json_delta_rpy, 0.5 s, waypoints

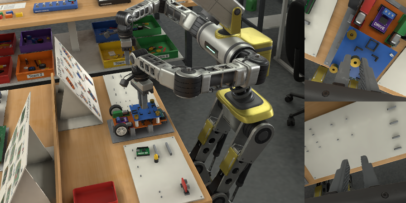R 378 -342 151, 0 0 -100, -19 -98 0, 23. L 414 10 116, 0 0 -100, 16 -99 0, 18. Base. Camera 769 1293 948, -25 -81 -53, -95 32 -5

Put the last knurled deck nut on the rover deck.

{"right": {"position": {"x": 0.0, "y": 0.0, "z": 0.3}}, "left": {"position": {"x": 15.0, "y": -39.9, "z": -0.3}, "rotation": {"roll": -0.6, "pitch": -0.1, "yaw": 41.0}, "grip": 0.00}, "base": {"forward": -0.1, "left": -0.1, "turn_left": 0.0}}
